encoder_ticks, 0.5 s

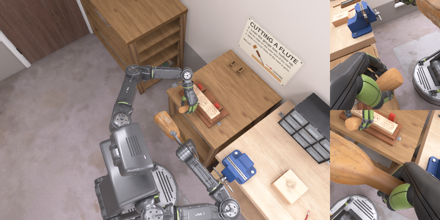R joints 81 19 -79 130 68 -89 99, 290 49 1026, -36 18 -92, 91 27 -31, 0, tips 13 48 119, 21 43 123, 5 35 117, -11 44 118, -27 46 108. L joints 69 63 -74 87 122 -80 -50, 417 276 970, -35 -8 -93, -25 97 1, 31, tips 12 -24 124, 22 -70 125, 5 -70 125, -12 -68 122, -28 -67 109. Torso joints 464. Base. Camera 107 -254 2278, 14 39 -91, 93 -37 -2
2965,2266,1148,3524,2817,1030,3171,0,13,48,119,21,43,123,5,35,117,-11,44,118,-27,46,108,2837,2760,1203,3034,3433,1139,1476,31,12,-24,124,22,-70,125,5,-70,125,-12,-68,122,-28,-67,109,464,0,0,2048

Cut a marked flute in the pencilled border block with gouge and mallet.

2964,2286,1182,3573,2857,1046,3157,0,22,79,101,17,12,99,5,35,117,-11,43,119,-26,46,108,2837,2758,1203,3030,3433,1138,1474,16,18,-74,98,20,-41,114,5,-54,119,-12,-61,120,-28,-67,109,464,0,0,2048
